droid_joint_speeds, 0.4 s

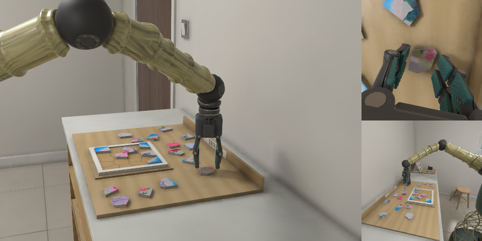R joints 121 29 37 83 -55 -62 -35, 868 -255 852, 0 0 -100, 92 -40 0, 50. Torso joints 531. Camera 365 -1326 1342, 34 89 -29, 94 -35 2

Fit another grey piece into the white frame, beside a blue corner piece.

[-0.04, -0.01, -0.02, 0.00, 0.00, 0.05, 0.01, 0.55, 0.000]
